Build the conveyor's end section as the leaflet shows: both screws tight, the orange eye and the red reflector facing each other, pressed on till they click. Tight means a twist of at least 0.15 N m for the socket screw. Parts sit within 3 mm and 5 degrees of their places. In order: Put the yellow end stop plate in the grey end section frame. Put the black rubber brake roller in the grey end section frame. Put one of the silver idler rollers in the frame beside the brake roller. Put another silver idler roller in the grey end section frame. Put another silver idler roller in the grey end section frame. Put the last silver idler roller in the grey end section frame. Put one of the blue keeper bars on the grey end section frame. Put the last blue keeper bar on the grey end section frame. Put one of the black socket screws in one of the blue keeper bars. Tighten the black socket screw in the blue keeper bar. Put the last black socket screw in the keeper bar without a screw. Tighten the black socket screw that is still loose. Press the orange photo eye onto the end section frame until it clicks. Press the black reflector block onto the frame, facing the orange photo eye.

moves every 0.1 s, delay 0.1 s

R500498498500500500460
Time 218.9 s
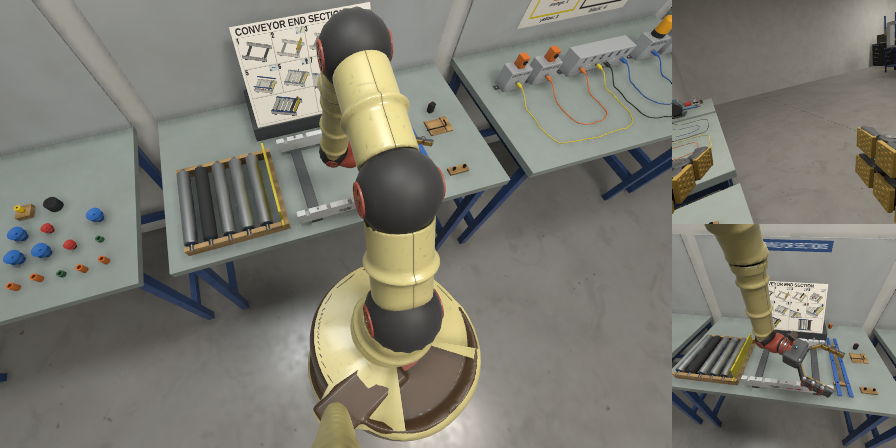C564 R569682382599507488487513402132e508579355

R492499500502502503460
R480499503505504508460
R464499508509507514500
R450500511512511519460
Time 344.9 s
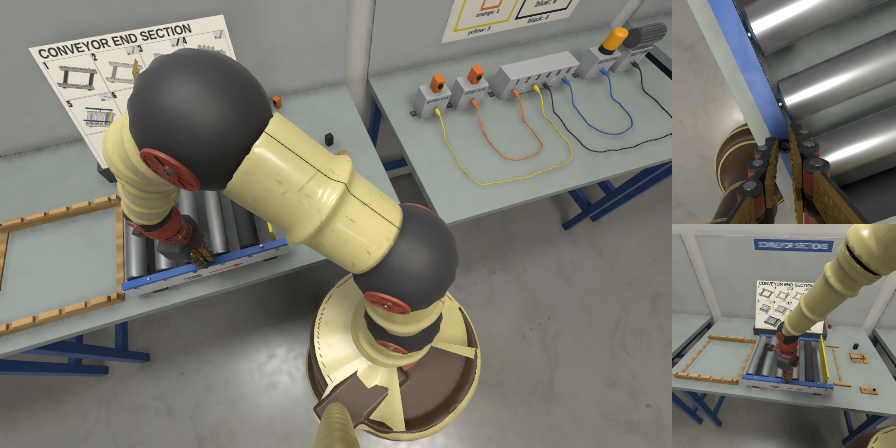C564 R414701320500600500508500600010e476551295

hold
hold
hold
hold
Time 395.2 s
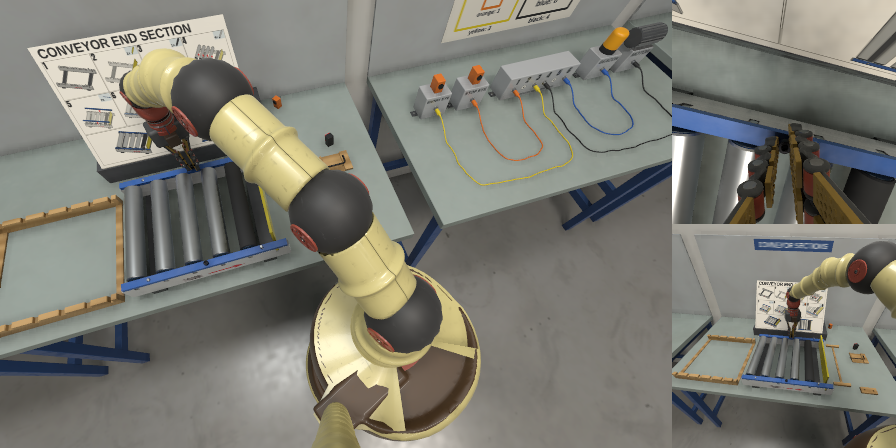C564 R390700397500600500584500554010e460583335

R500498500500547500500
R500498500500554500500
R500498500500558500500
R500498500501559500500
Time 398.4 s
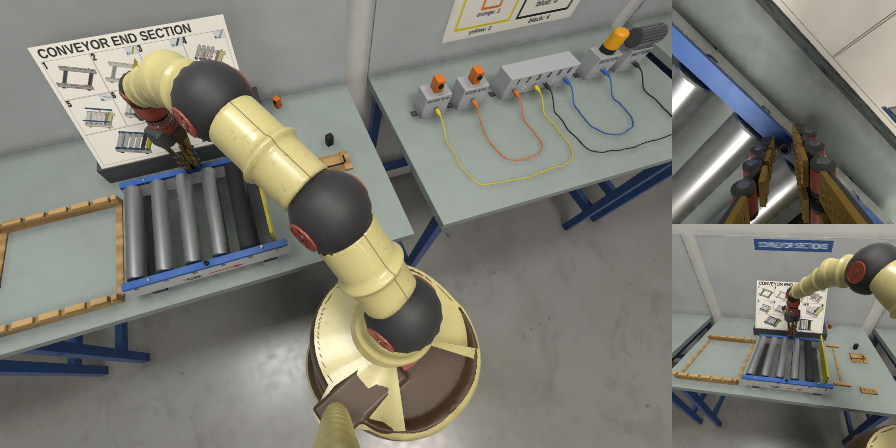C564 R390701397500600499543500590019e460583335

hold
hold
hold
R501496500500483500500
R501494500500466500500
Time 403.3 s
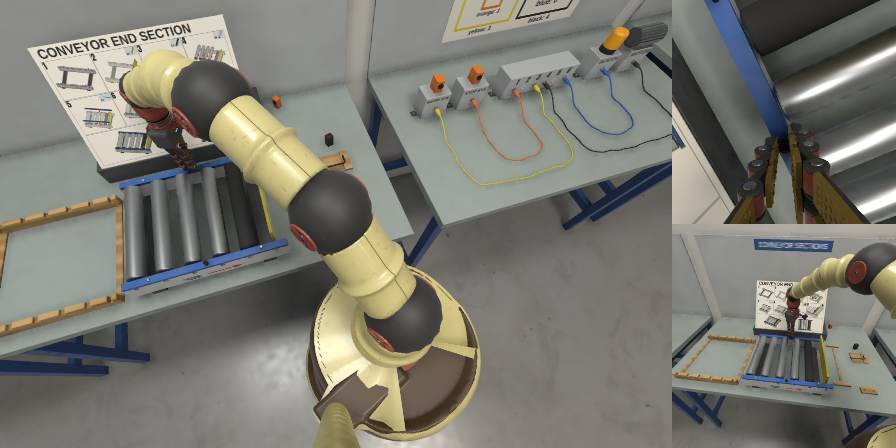C564 R390701398500600500481500402010e460583335

R500498500501558500500
R500498500500558501500
R500498500500558501500
R500498500501558501500
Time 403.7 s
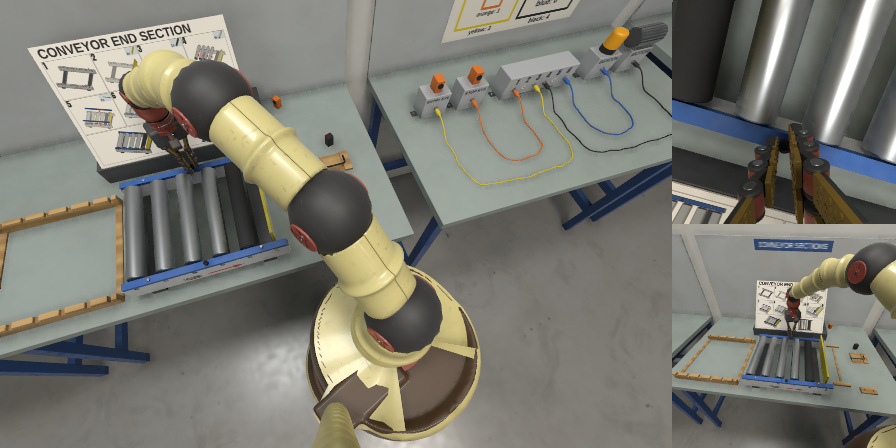C564 R390701398500600500414500449010e460583335

R500498500501557501500
R500498500500557501500
R500498500500558501500
R501498500501558500500
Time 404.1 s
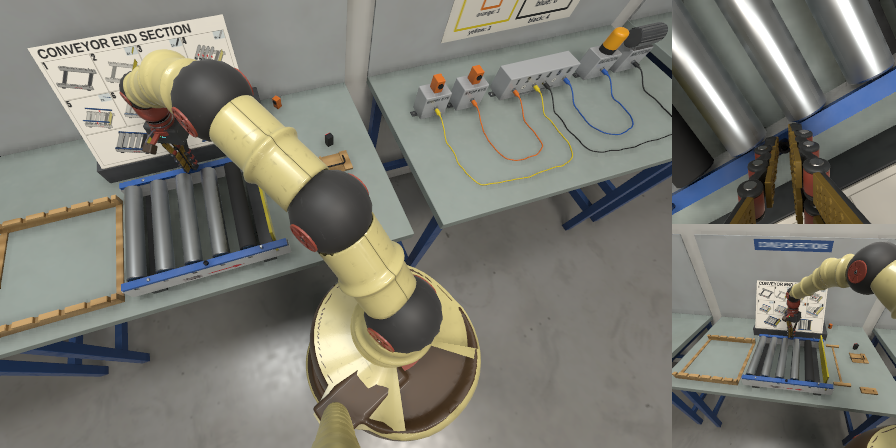C564 R390701397500600500404500530010e460583335

R501498500501558500500
R501498500500557501500
R501498500500557501500
R501498500501557500500
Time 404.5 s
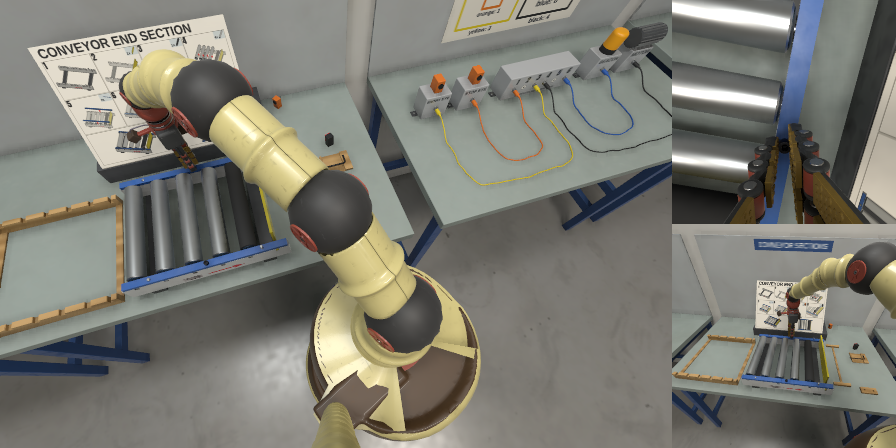C564 R390701397500600499459501591010e460583335

R500498500501553500500
R501498500500546501515
R501498500500528501509
R501498500500511500500
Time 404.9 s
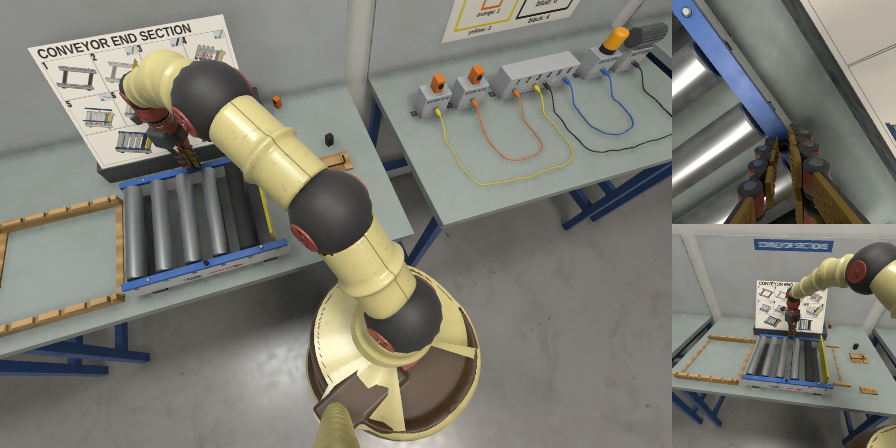C564 R390701397500600499533501594010e460583335

hold
hold
hold
hold
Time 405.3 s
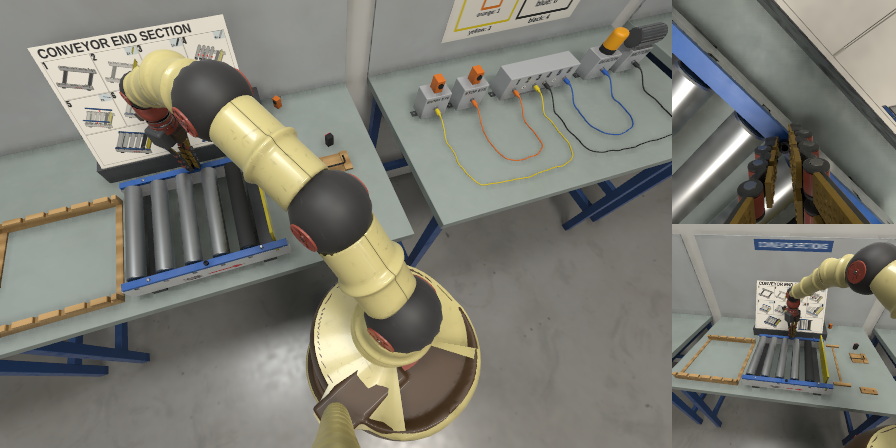C564 R390701397500600499543501590010e460583335

hold
hold
hold
hold
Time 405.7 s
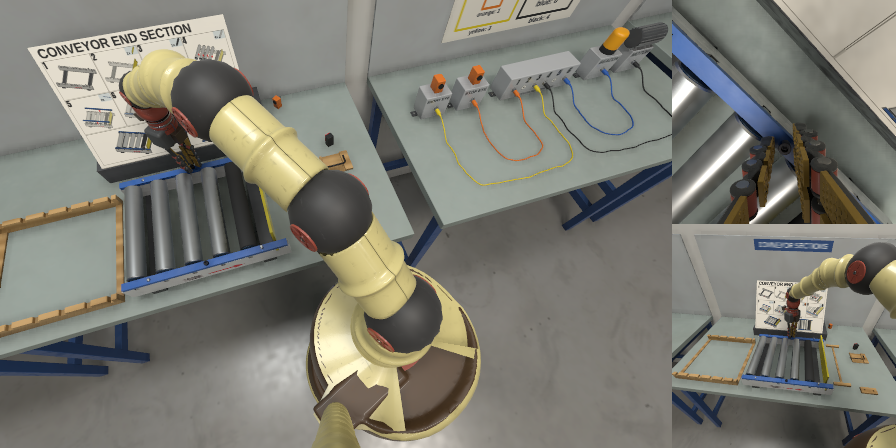C564 R390701397500600499542500591019e460583335

hold
R502496500500484500500
R502494500500466500500
R501494500500453500500
R501497500500447501500
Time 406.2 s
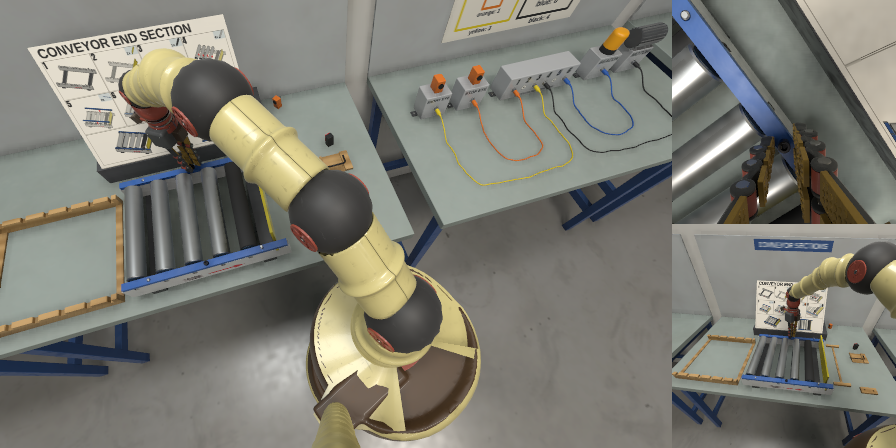C564 R390700397500600500520500598019e460583334

R502498500500443501500
R502498500500442500500
R502498500500442500500
R502499499500443500500
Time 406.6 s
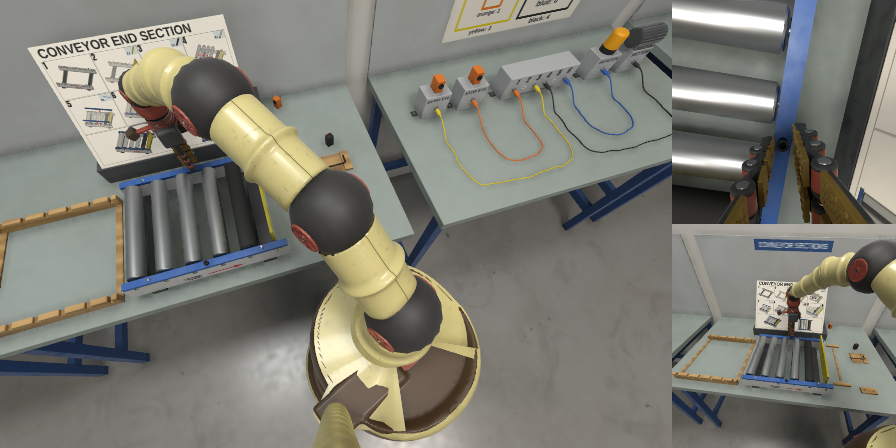C564 R390699398500600500443500582019e461582334

R502498500500443500500
R501498500500442500500
R501498500500442500500
R502498499500442500500
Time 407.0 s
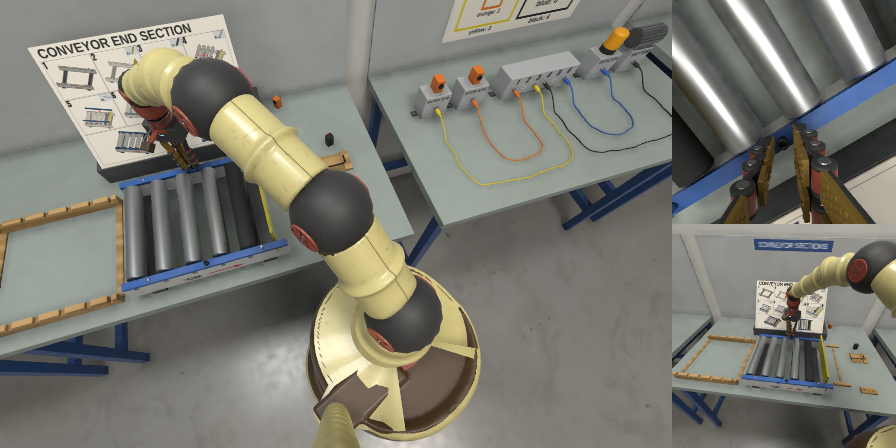C564 R390699398500600500401500512019e461583335

R502498499500442500500
R502498499500443500500
R502499500500443500500
R501498500500442500500
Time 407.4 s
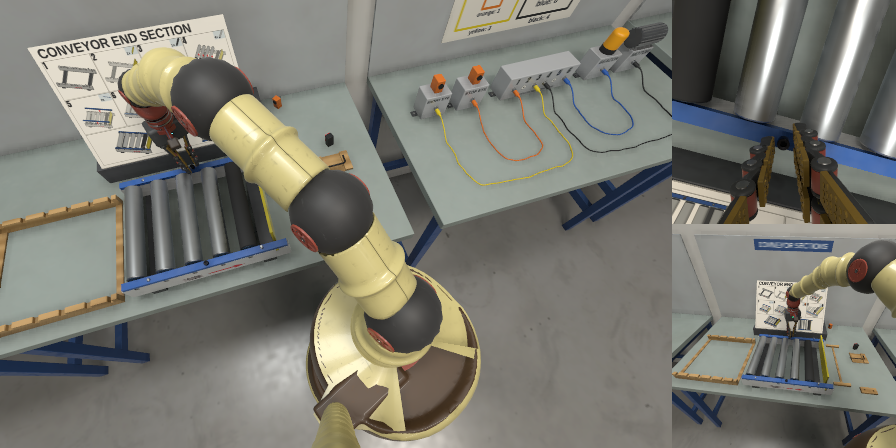C564 R390699397500600500425500434019e461582334

R501498500500442500500
R501498500500442500500
R502498499500443500500
R502498499500443500500
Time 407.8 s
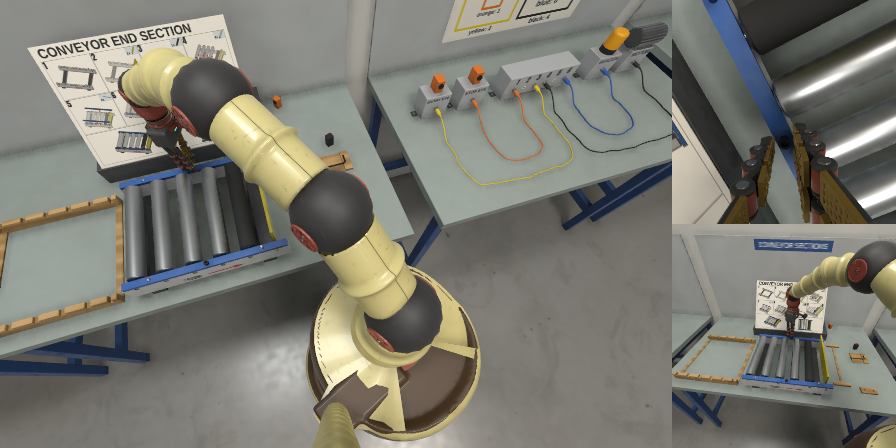C564 R390699398500600500500500400019e461583334

R502498500500442500500
R502498500500442500500
R501498500500442500500
R501498499500443500500
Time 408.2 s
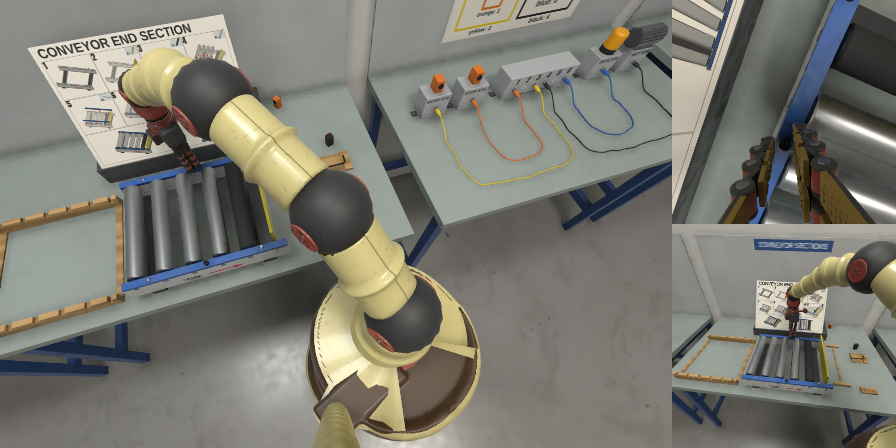C564 R390700398500600500575500434019e461583335

R502498499500443500500
R502498500500443500500
R502499500500447500500
R502501500500455500481
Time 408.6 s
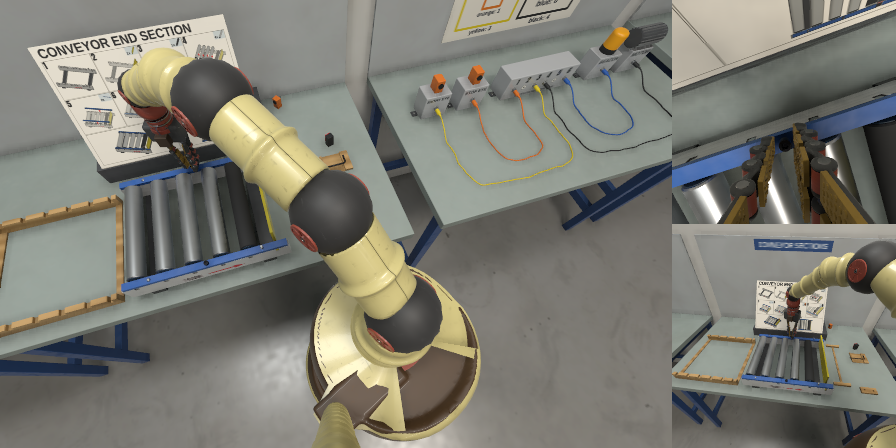C564 R390699398500600500599500511019e460583334

R501501499500473501500
R501499499500489501500
hold
R502498500500503500500
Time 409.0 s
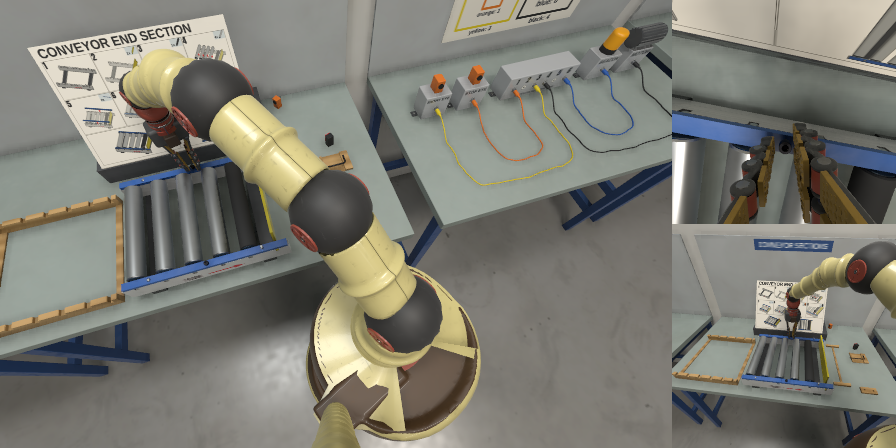C564 R390700397500600500585500552019e461583334

R502499500500517500500
R501499499500532500500
R501499499500546500500
R501499499500554500500
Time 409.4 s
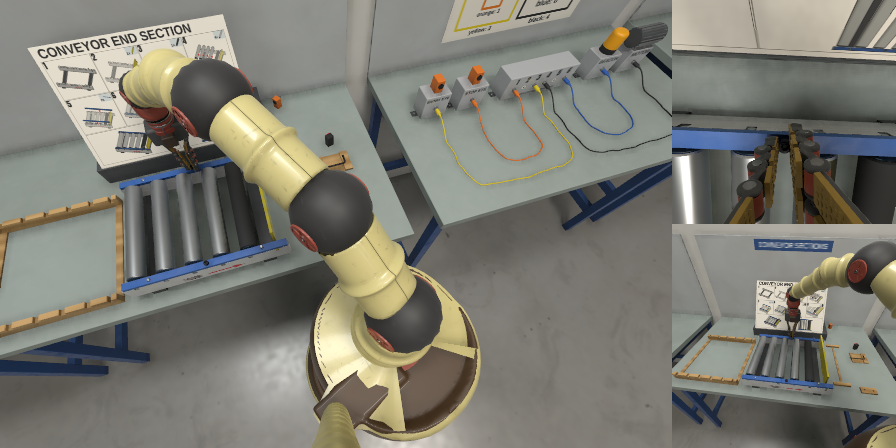C564 R390700398500600500595500531011e460583335

R501499500500557500500
R501499500500557501500
R500499500500558501500
R500499500500558501500
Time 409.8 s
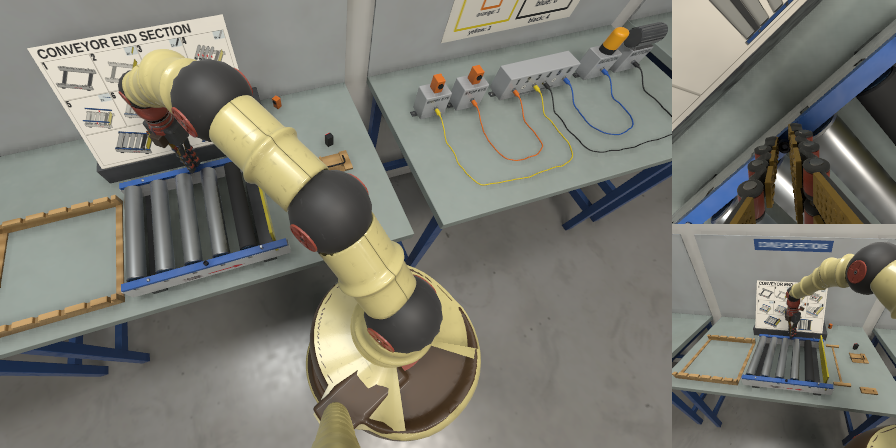C564 R390700398500600500588500453010e460583335

R500499500500558500500
R500499500500558501500
R500499500500558501500
R500499500500557501500
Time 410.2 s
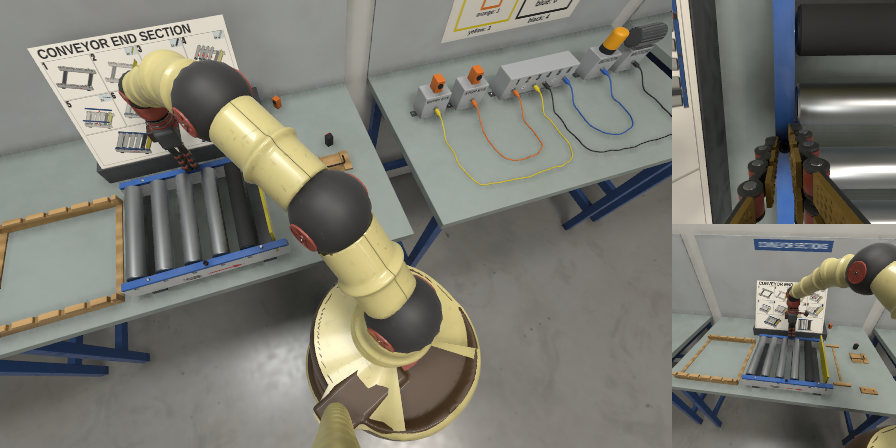C564 R390700398501600500523500403010e460583335

R500499500501557500500
R500499500501558500500
R500499500501558501500
R500499501501558501500
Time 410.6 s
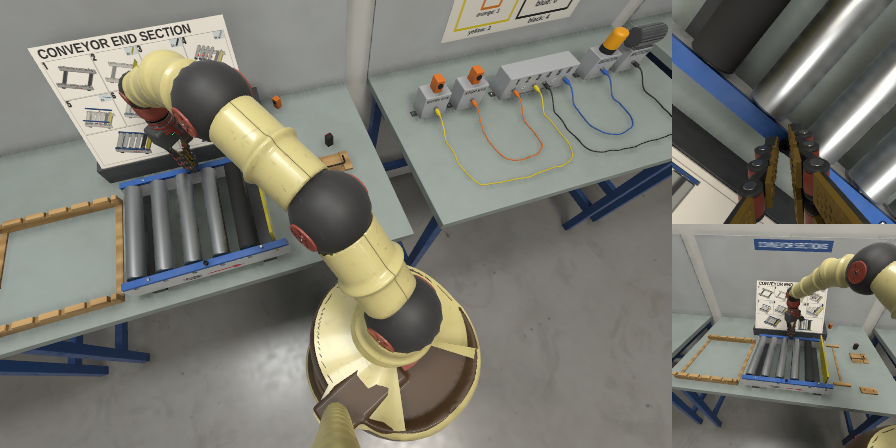C564 R390700398501600500442500418010e459584335

R500499501500558501500
R500499501500558501500
R500499501501557501500
R500499501501557500500
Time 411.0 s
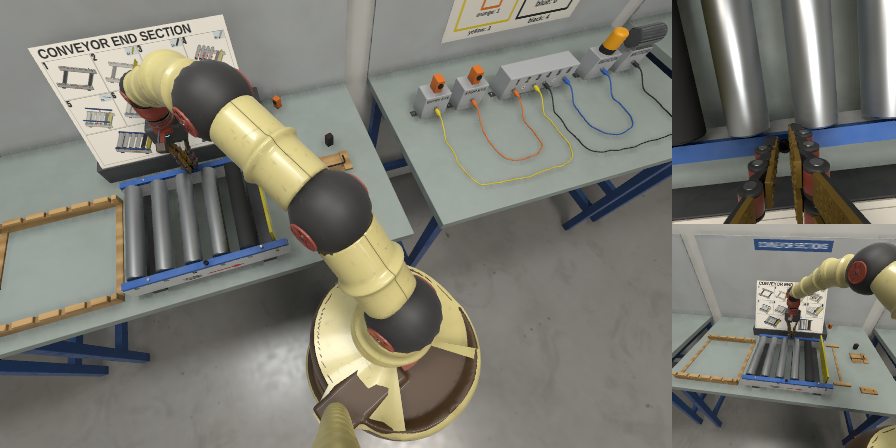C564 R390700398500600499401500489010e460584335

R500499501501558500500
R501499501501558501500
R501499501501558501500
R501499501501558500500
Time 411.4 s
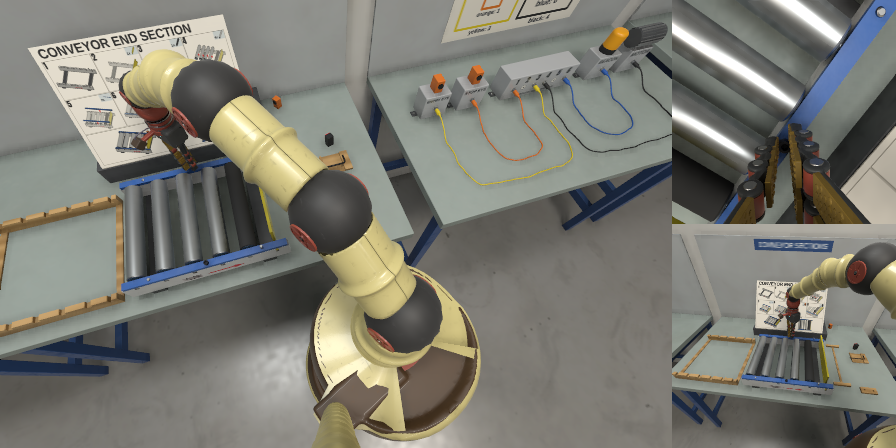C564 R390700398500600499426501567010e460583335

R501499501500558500500
R501499500500557500500
R501499500501553500500
R501499500501545500514
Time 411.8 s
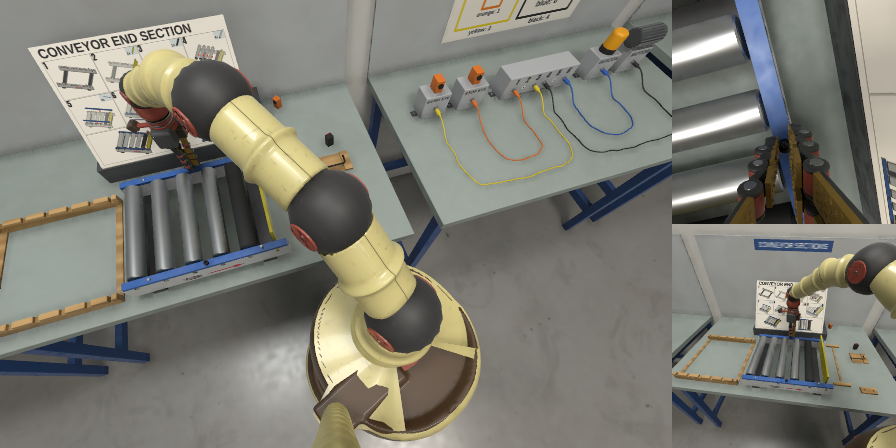C564 R390700398500600499500501600010e460583335

R501499500500528501509
R501499500500511501500
hold
hold
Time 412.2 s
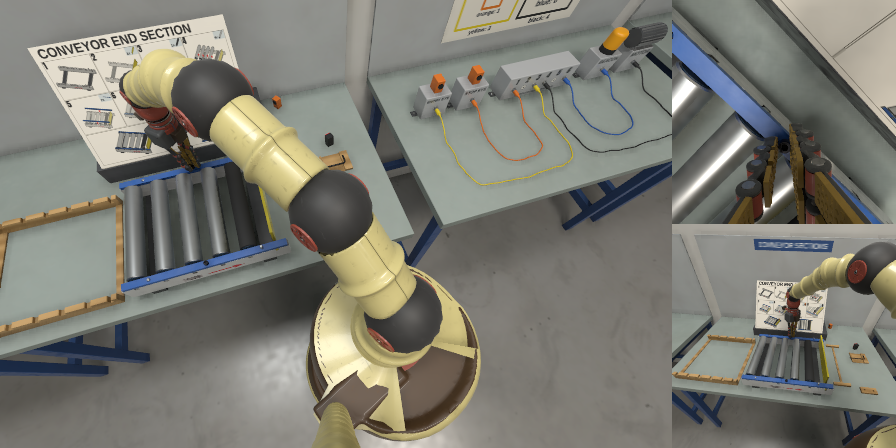C564 R390700398500600500543501590015e460583335

hold
R502499499500500500500
hold
hold
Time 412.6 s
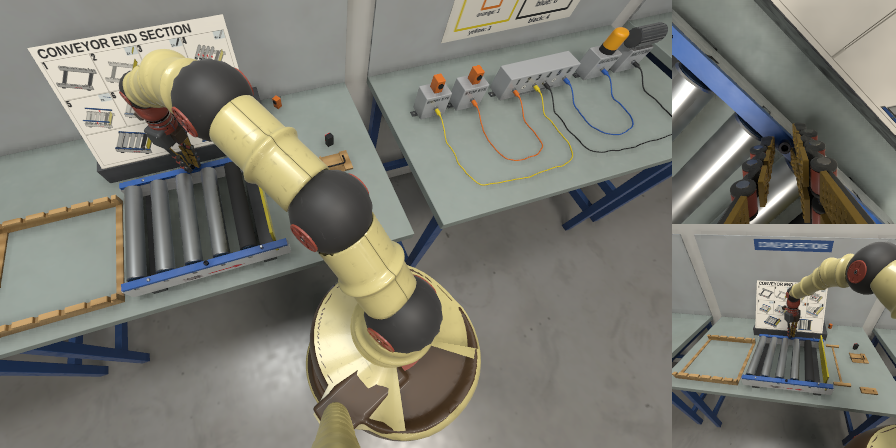C564 R390700397500600500543500590019e460583335

R502497500500483500500
R503495501500465500500
R502495501500453500500
R502496500500446500500
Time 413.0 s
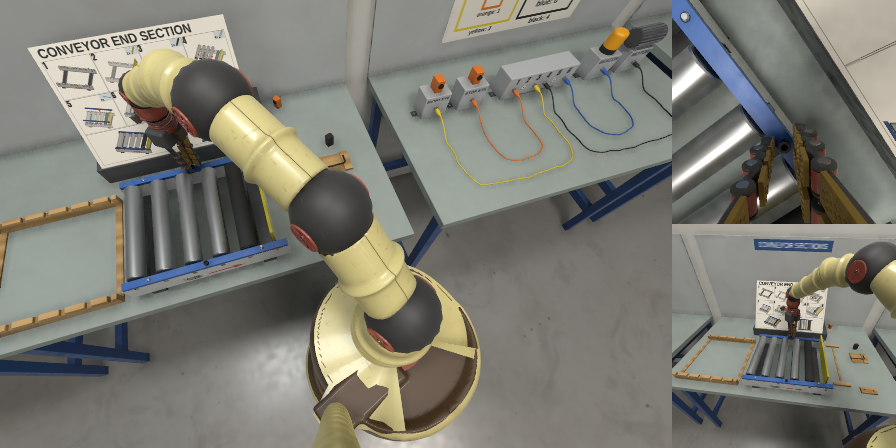C564 R390700397500600500521500598019e460583335

R501498499500443500500
R501498499500442500500
R502498500500442500500
R502498500500442500500
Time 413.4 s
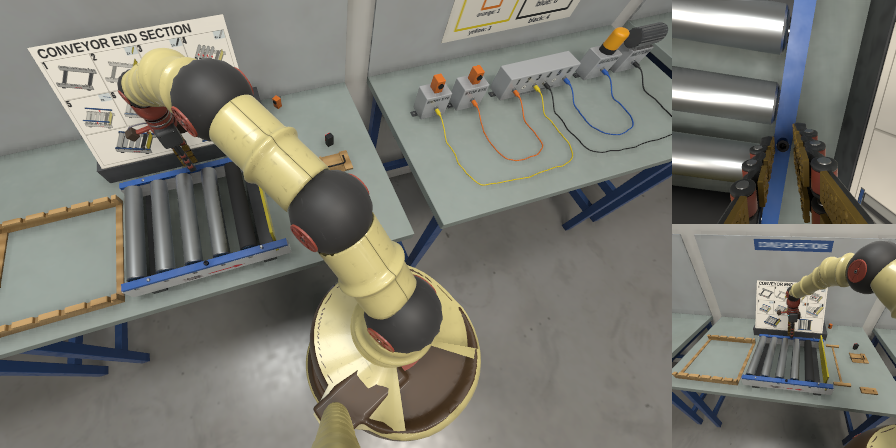C564 R390700397500600500443500582019e460583334

R502498500500442500500
R502498499499442500500
R502498499499443500500
R501498500500443500500
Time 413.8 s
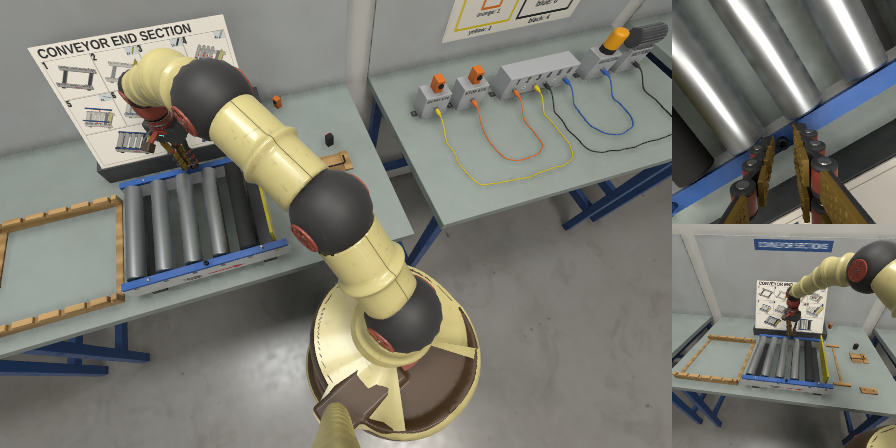C564 R390699397500600500401500512019e461583334

R501498500500442500500
R502498500500442500500
R502498500500442500500
R502498500500442500500
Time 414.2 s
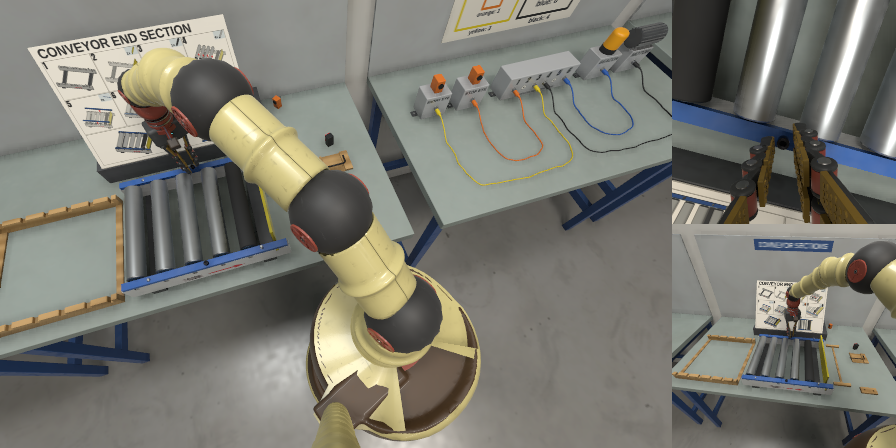C564 R390700398500600500425500434019e461583334

R501498499500442500500
R501498499500442500500
R502498499500442500500
R502498500500443500500
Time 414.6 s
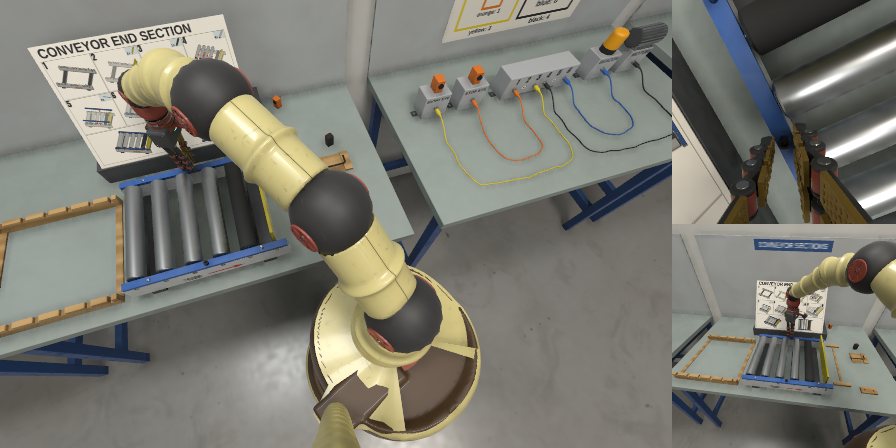C564 R390699397500600500501500400019e460583334

R502498500500443500500
R501498500500442500500
R501498499500442500500
R502498499500442500500
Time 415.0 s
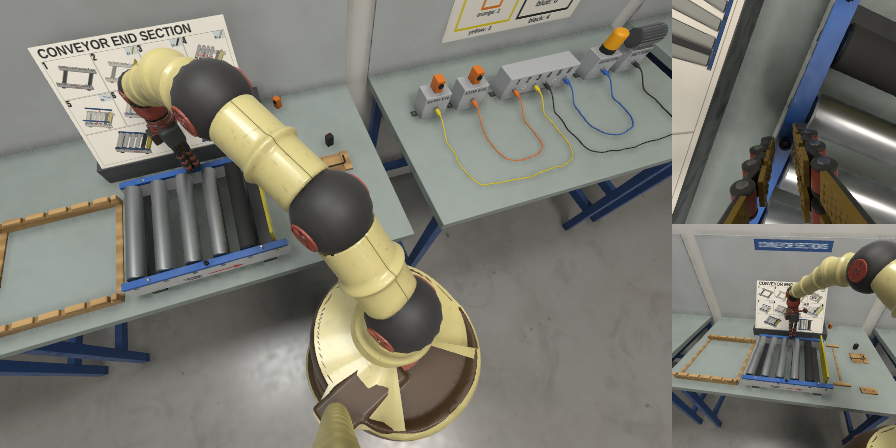C564 R390699398500600500575500434019e460582334

R502498500500442500500
R502499500500443500500
R502500500499448500500
R502501499499456500481
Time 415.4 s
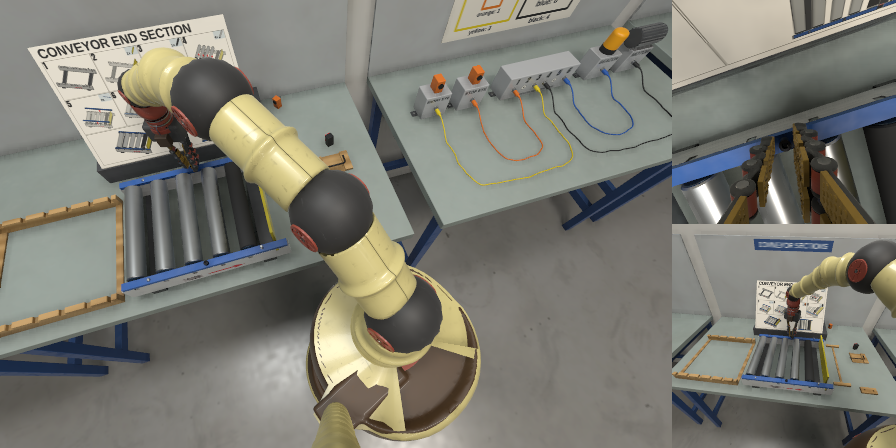C564 R390699398500600500599500512019e460582334

R501500500500472501500
hold
R502498499500498500500
R502498499500502500500
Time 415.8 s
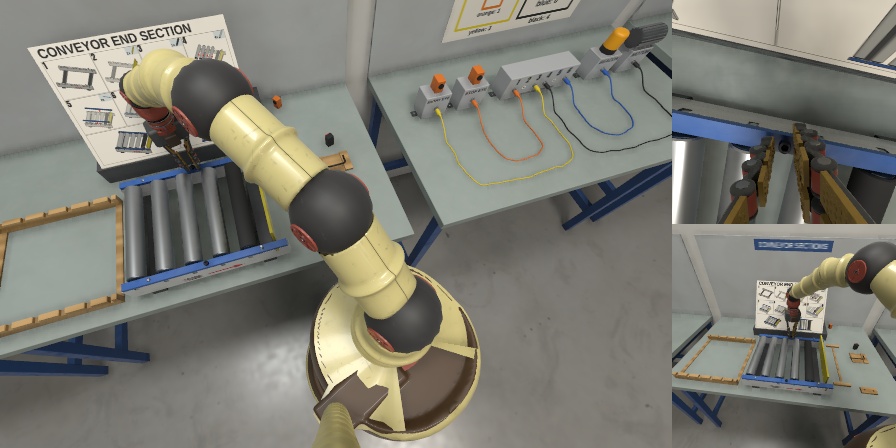C564 R390700398500600500585500553019e461583335

R501498500500516500500
R501498500500533500500
R501498500500546500500
R501498500500554500500
